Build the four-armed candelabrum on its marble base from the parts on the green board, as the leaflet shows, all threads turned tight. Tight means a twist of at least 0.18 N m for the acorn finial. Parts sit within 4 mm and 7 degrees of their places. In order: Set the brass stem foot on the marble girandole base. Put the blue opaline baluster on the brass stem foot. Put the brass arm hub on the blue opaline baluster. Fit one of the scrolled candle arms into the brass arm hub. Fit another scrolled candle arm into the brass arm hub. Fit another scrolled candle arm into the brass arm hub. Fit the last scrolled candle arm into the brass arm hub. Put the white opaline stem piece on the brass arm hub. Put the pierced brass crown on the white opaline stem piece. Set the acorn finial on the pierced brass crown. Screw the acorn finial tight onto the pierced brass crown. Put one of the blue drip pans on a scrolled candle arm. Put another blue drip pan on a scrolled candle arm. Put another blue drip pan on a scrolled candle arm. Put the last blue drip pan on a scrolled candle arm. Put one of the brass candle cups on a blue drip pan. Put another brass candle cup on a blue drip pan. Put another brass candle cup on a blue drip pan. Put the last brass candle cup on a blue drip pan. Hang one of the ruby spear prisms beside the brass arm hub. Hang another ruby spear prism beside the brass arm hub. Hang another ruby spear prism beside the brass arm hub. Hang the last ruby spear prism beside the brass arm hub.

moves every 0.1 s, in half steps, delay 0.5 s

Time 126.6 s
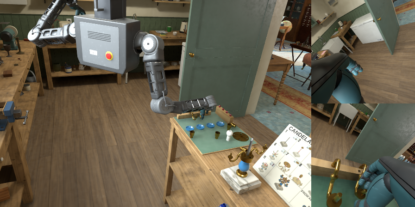C527 R596704606500599515518485597032t515524624i524571625m506571625r490540566e518648532 L364573704499600500456500410096t515512623i521394624m504394625r487393622e314590636

Rt500504500i500496500m500495500
Rt500504500i500496500m500495500
Rt500504500i500496500m500495500
Rt500499500i500496500m500495500
Ri500496501m500499500
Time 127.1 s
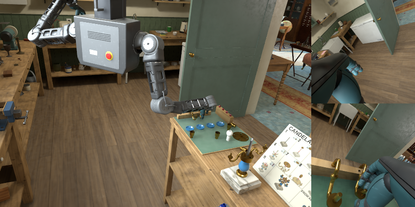C527 R596704606500599515518485597026t515526624i524568625m506567625r490540566e518648532 L364573704499600500456500410096t515512623i521394624m504394625r487393622e314590636

Ri500496500
Ri500494500
Rt500505499i500497499m500497499
Rt501512497i499496498m500494497r500500498
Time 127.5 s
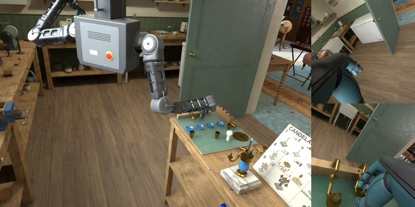C527 R596704605500599515518485597017t515530624i524563625m506561626r490540566e518648532 L364573704499600500456500410096t515512623i521394624m504394625r487393622e314590636

Rm500495498r500500497
Rt501507498i499497499m500496499r500500497
Rt501507498i499496499m500495498r500500497
Rt500508498r500500497
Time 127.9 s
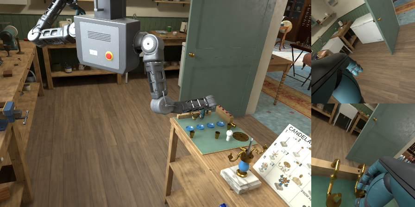C527 R596704606500599515518485597017t515528624i524559626m506560626r490540566e518648532 L364573704499600500456500410096t515512623i521394624m504394625r487393622e314590636

Rt500510498i499495499m499494498r500500497
Rt500511497m499493498r500501497
Rt501513496i499494498m499492497r500501497
Rt501514496i499494498
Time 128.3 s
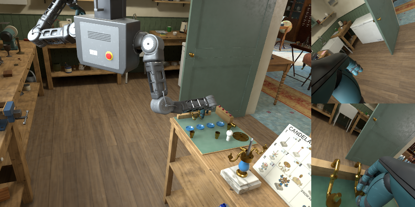C527 R596704606500599515518485597009t515533623i523556625m506558625r490540563e518648532 L364573704499600500456500410096t515512623i521394624m504394625r487393622e314590636

Rt501515496m500492497r500501498
Rt501511497i499496499m500494497
Rt500503499i500499500m500498499r500500501
Rt500499500i500502500m500501500
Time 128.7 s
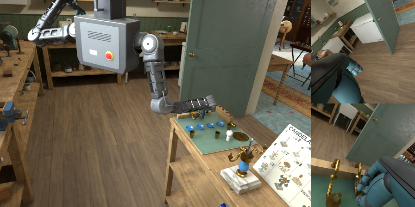C527 R596704606500599515518485597008t515533624i523555625m506557625r490540559e518648532 L364573704499600500456500410096t515512623i521394624m504394625r487393622e314590636

Rt500497500i500504500m500503500
Rt500495500i500507500m500505500
Rt500489500i501517501m500514500r500499503
Rt500492500i500514501m500511500r500499505
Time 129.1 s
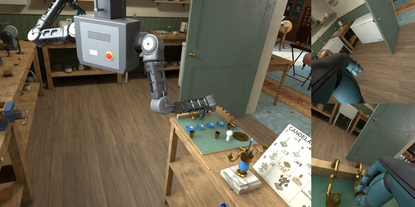C527 R597703606500599515518485597007t515533624i523553625m506557625r490542557e518648532 L364573704499600500456500410096t515512623i521394624m504394625r487393622e314590636

Rt500497500i500508501m500506500r500499506
hold
Rr500500503
hold
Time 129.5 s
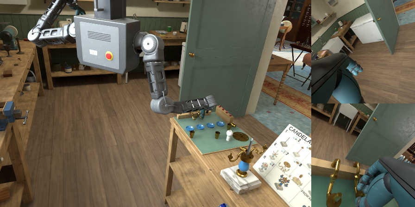C527 R596704606500599515518485597017t515528624i523559625m506561625r490541558e518648532 L364573704499600500456500410096t515512623i521394624m504394625r487393622e314591636

hold
R500498500499498498500
R503482501496496500500m501500500
R506464500490496502500
R513448495492496501500
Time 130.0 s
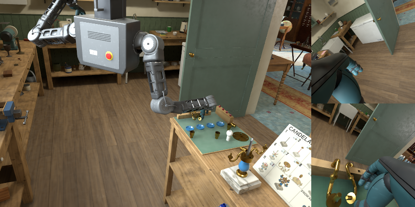C527 R596704606500599515518485597032t515523624i523570626m506570625r490540566e518648532 L364573704499600500456500410096t515512623i521394624m504394625r487393622e314590636

R515444490496498500500e518492491
R515452488e513494495
R512464493
R507482495
R504494499
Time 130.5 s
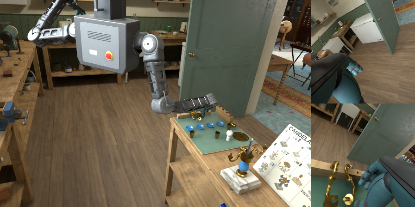C527 R597700605499599512516488598032t515523624i523570626m506570625r490540566e520647531 L363573704499600500456500410096t515512623i521394624m504394625r487393622e314590636

hold
hold
R482496488498496501500
R465492475496492500500
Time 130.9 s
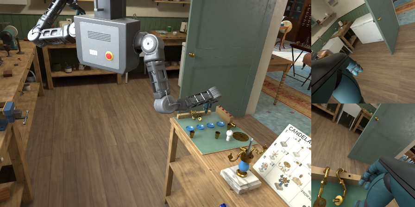C527 R600690603500600510515490598032t515523624i523570626m507570625r490540566e523645529 L364573704499600500456500410096t515512623i521394624m504394625r487393622e314590636

R451488463494488500500
R449486462492488501500
R455488468494490502500
R465494477496494501500
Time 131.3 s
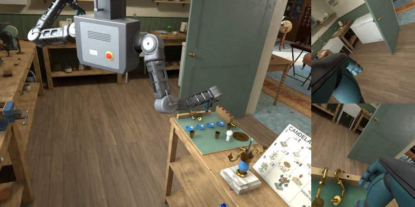C527 R600690603500599510515490598032t515523624i523570626m507570625r490540566e524645529 L364573704499600500456500410096t515512623i521394624m504394625r487393622e314590636

R482496488498496501500
R494498496
hold
hold
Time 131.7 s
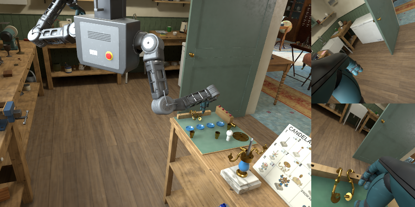C527 R592687597499600506508494600032t515523624i523570626m507570625r490540566e519643522 L364573704499600500456500410096t515512623i521394624m504394625r487393622e314590636

R491522506
R484542508
R480552510
R484550508
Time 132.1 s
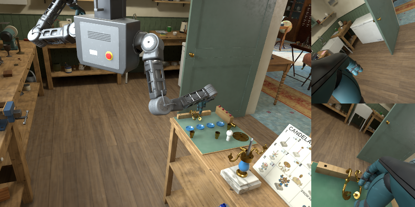C527 R587686593499600504505496600032t515523624i523570626m507570625r490540566e516642519 L364573704499600500456500410096t515512623i521394624m504394625r487393622e314590636

R491542506
R494534502
R500518500
R500506500e497506508
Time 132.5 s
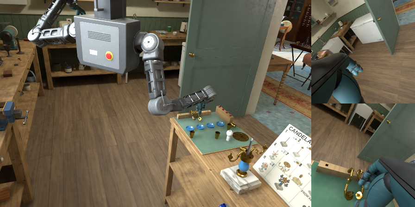C527 R586690594498600504505496600032t515523624i523570626m507570625r490540566e514643519 L364573704499600500456500410096t515512623i521394624m504394625r487393622e314590636

hold
hold
R502500499500502500500t500505500i500494500m500495500
R502500499
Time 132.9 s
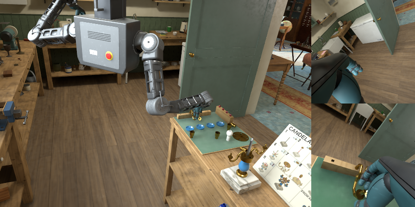C527 R583699595498600504505496600032t515523624i523570626m507570625r490540566e512644521 L364573704499600500456500410096t515512623i521394624m504394625r487393622e314590636

Ri500493500m500495500
Rt500504500i500493500m500495500
Rt500504500i500493500m500495500
Rt500504500i500497499m500495500
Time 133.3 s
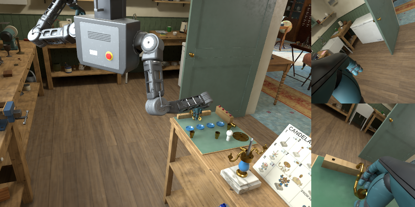C527 R583700596498600504505496600032t515523624i523570626m507570625r490540566e512645522 L363573704499600500456500410096t515512623i521394624m504394625r487393622e314591636

Rt500499500i500499499m500494500
Rt501505499i499494499m499498499
Rt501512496i499491497m499495497r500500498
R499500498t501516495i498490497m499494496r500500497
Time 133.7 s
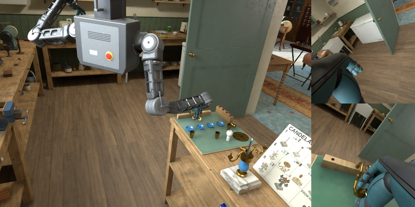C527 R583700595498600504506496600020t515529624i524562626m507564625r490540566e511645522 L364573704499600500456500410096t515512623i521394624m504394625r487393622e314591636

Rr500500497
Ri498491497r500500497
Rr500500497
Rr500500497
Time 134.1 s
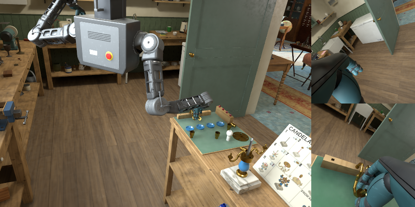C527 R583700596498600504506496600016t515529625i524560626m507560626r490540566e511645522 L364573704499600500456500410096t515512623i521394624m504394625r487393622e314591636

R502494499501500502500
R502490499503500501500r500501497
R502488499
R499488498
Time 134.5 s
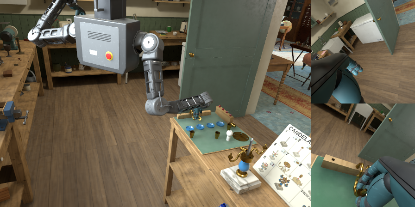C527 R583700596498600504506496600014t514531624i524559626m506560625r490540562e511645522 L364573704499600500456500410096t515512623i521394624m504394625r487393622e314591636

R501486497t502515495i498489496m500493497r500501498
R502486499t502513497i498490497m500494498
R502488499t502515496i498489496m500493497r500501499
R500488500t502517495i497488496m500492497r500501500
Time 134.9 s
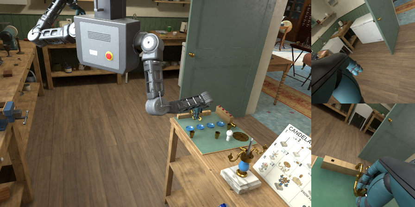C527 R583699596498600505506495600014t514531624i524560626m506560625r490541559e512645522 L364573704499600500456500410096t515512623i521394624m504394625r487393622e314591636

R500488500t502513496i498490496m500494497
R501488497
R502492499
R500496500
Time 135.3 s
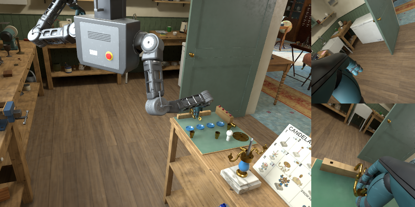C527 R583697596498600505506495600014t515531624i524560626m506560625r490542556e512645521 L363573704499600500456500410096t515512623i521394624m504394625r487393622e314591636

Ri498491497
hold
R500496500
R500472496
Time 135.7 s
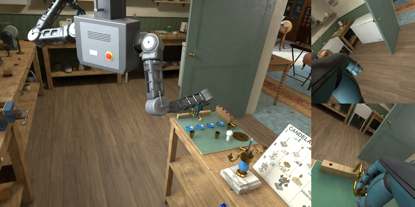C527 R583694595498600505506495600014t515531624i525559626m506560625r490543556e512644520 L364573704499600500456500410096t515512623i521394624m504394625r487393622e314591636

R501452487499504503500
R503462458488520513500
R502488428478540526500t502516495i497489496m500494497
R504502412473552530500t502518494i497488496m500493497
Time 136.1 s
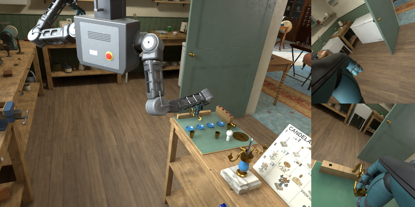C527 R583694595498600505506495600014t515531624i525559626m506560625r490543556e512644520 L364573704499600500456500410096t515512623i521394624m504394625r487393622e314591636

R507504409472556528500t502519494i497487496m500492497
R513502411472558526500e488496492
R513500411473560524500
R514496415473562519500
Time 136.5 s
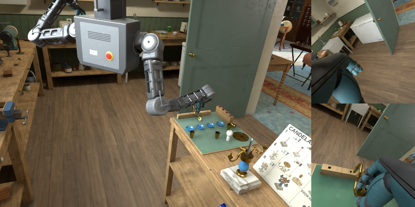C527 R584687590492600500515501599014t515531624i525559626m506560625r490543556e512643518 L364573704499600500456500410096t515512623i521394624m504394625r487393622e314591636

R516494414472564517500
R519490415475564512500
R519488417476564509500
R518486420475564508500
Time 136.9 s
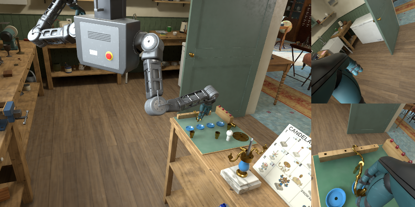C527 R584688570470595489551526582013t515531624i524559626m507560625r490543556e510641514 L364573704499600500456500410096t515512623i521394624m504394625r487393622e314591636

R519482422476566505500
R520478424477566501500
R520478424478566498500
R520474426477566496500
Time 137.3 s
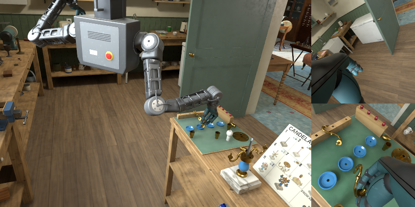C527 R587686552454588490577545546013t515531624i524559626m507560625r490543556e509640513 L364573704499600500456500410096t515512623i521394624m504394625r487393622e314591636

R522472425477564492500
R523468427479564489500t503519493i497487495
R523466427478564487500
R524462430478564483500
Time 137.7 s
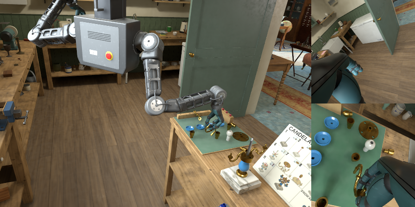C527 R591682536449586499586551498013t515531624i524559626m507560625r490543556e509640513 L364573704499600500456500410096t515512623i521394624m504394625r487393622e314591636

R527460432479564480500
R525456432479564478500
R528454433478562476500
R527450436479560474500
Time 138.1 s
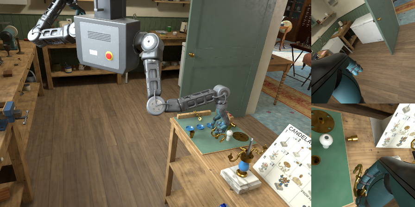C527 R595676521456589509576543451013t515531624i524559626m507560625r490543556e510640513 L363573704499600500456500410096t515512623i521394624m504394625r487393622e314591636

R525448439478560472500
R522450442480556471500e524496501
R519460445483550472500
R514490458489532483500
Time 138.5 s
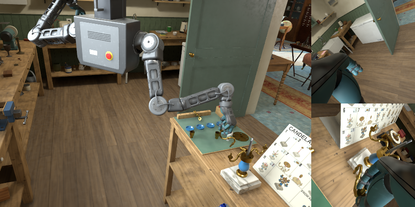C527 R601668507474596512549523416013t515531624i524559626m507560625r490543556e513641515 L364573704499600500456500410096t515512623i521394624m504394625r487393622e314591636

R510516477493514492500
R505520490497502499500
hold
hold
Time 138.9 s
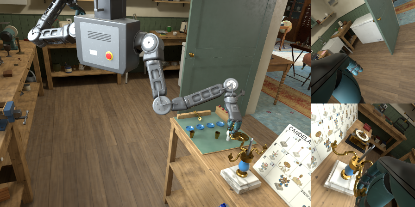C527 R607658494497600504513504401013t515531624i524559626m507560625r490543556e519640516 L364573704499600500456500410096t515512623i521394624m504394625r487393622e314591636

hold
R501502502497500497500
R503504501495500493500
R503504501494502491500
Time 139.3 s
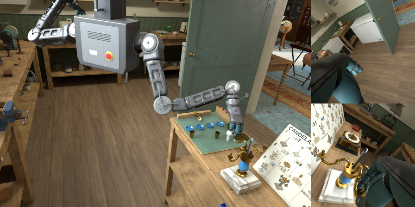C527 R609660489503600500503500400013t515531624i524559626m507560625r490543556e520641517 L363573704499600500456500410096t515512623i521394624m504394625r487393622e314591636

R500502500495502493500
R501500502496500495500
hold
hold
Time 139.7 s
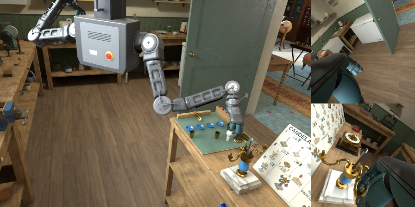C527 R609660489504600499503499400013t515531624i524559626m507560625r490543556e520641517 L364573704499600500456500410096t515512623i521394624m504394625r487393622e314591636

hold
hold
R500502500501502502500
R501506502
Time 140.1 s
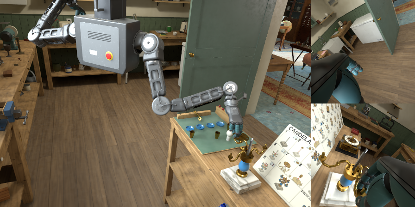C527 R609661489508600496502496400013t515531624i524559626m507560625r490543556e518642518 L364573704499600500456500410096t515512623i521394624m504394625r487393622e314591636

R503506501
R500508500
R499508498
R500506500t504519494
hold
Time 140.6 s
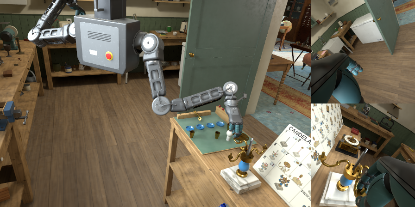C527 R609661489508600496501496400013t515531624i524559626m507560625r490543556e518642518 L364573704499600500456500410096t515512623i521394624m504394625r487393622e314591636

hold
hold
R500502500
R499506498
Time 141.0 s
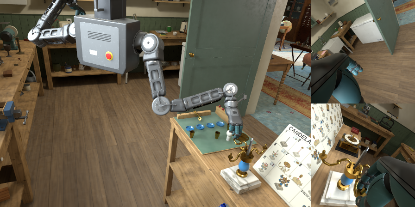C527 R609663489508600496501496400013t515531624i524559626m507560625r490543556e518642518 L364573704499600500456500410096t515512623i521394624m504394625r487393622e314591636

R499510498
R499510498
R500510500
R500510500
R500510500
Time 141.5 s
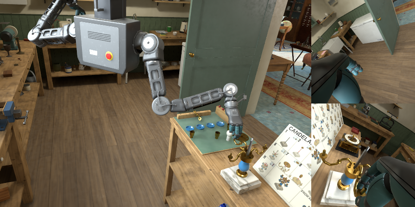C527 R610663489508600496501496400013t515531624i524559626m507560625r490543556e518642519 L364573704499600500456500410096t515512623i521394624m504394625r487393622e314591636

R500510500
R500510500
R500510500
hold
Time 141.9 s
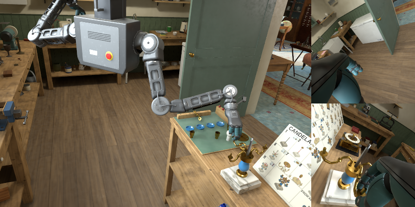C527 R609665489508600496501496400013t515531624i524559626m507560625r490543556e517642519 L364573704499600500456500410096t515512623i521394624m504394625r487393622e314591636

R500504500
hold
hold
hold
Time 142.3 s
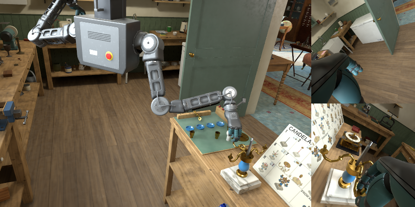C527 R609668489508600496501496400013t515531624i524559626m507560625r490543556e517643520 L364573704499600500456500410096t515512623i521394624m504394625r487393622e314591636

Rt501510498i499493498m500496499
Rt500501500i500500501m500499500
Rt500498500i500502500m500502500
Rt500497500i500504500m500505500
Rt500492499i500514499m500511499r500499502
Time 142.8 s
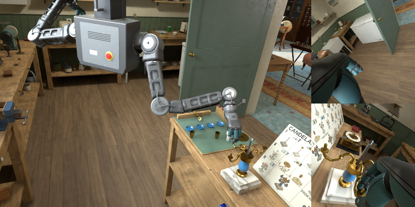C527 R609668489508600496501496400013t515531624i524559626m507559625r490543556e516643520 L364573704499600500456500410096t515512623i521394624m504394625r487393622e314591636

Rt500492500i499512499m500509500r500499505
Rt500496500i499507499r500499505
Rt500501500i500500499r500499506
Ri500499500r500499505
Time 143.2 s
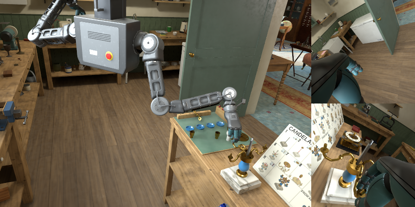C527 R609668489508600496501496400018t515528625i524560626m507561625r490543556e516643520 L364573704499600500456500410096t515512623i521394624m504394625r487393622e314591636

Ri500499500r500499504
R500484500e503494490
R501458502e509490486
R507444523499496496500
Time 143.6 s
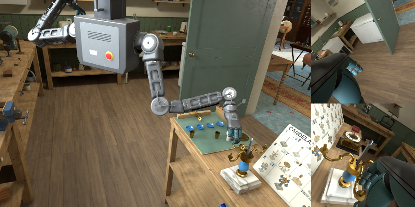C527 R609668489508600496501496400035t515521624i523571625m507570625r490542561e516643520 L364573704499600500456500410096t515512623i521394624m504394625r487393622e314591636

R515450565498490490500
R520464600499484486500
R520474617498482484500e499512526
R516482623499480481500e494512524
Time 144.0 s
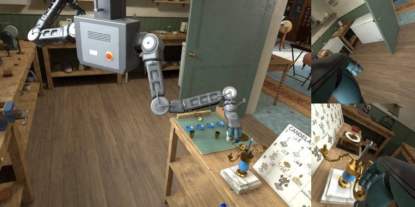C527 R609666489508600496501496400033t515523624i524570625m507570625r490540566e517643519 L363573704499600500456500410096t515512623i521394624m504394625r487393622e314591636

R510490625499480481500e487514527
R503504623501480480500e479518530
R497518624502480478500e470518529
R491534620502478478500e458518525
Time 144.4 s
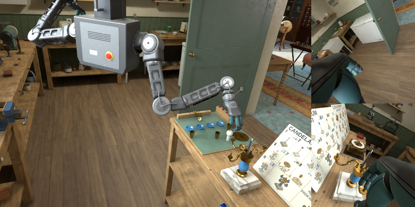C527 R613657504516599496509494401033t515523624i524570625m507570625r490540566e518643521 L363573704499600500456500410096t515512623i521394624m504394625r487393622e314591636

R485546615502478478500e457508504
R478556609505476479500e470488462
R472566603505476479500e488470432
R465570597506476478500e486476448
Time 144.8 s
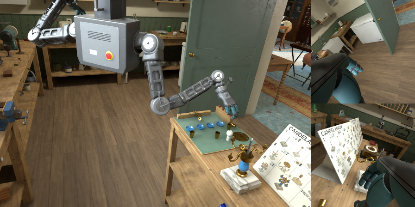C527 R615655529530595498522491403033t515523624i524570625m507570625r490540566e516646526 L364573704499600500456500410096t515512623i521394624m504394625r487393622e314590636

R458572596508476477500e478486470
R450574592508476477500e482488475
R444574586510474477500e481490479
R441574579510474477500e472496489
